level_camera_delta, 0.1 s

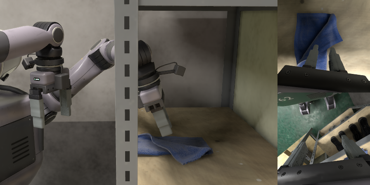R -220 258 770, 0 100 0, 42 0 91, 94. L 73 293 787, 37 93 2, -7 5 -100, 31. Camera 1317, 0 24 97, 100 0 0

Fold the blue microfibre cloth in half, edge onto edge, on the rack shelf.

R500500500 L527512464502508511503
